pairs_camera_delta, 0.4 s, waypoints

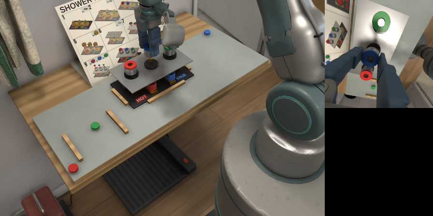R -29 -187 1016, 4 68 73, 61 56 -56, 40. Camera 773, -4 -68 -73

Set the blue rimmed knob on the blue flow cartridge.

position x=+0 y=+6 z=+5 rotation rx=+0.1 ry=+0.0 rz=+0.1 grip=-11
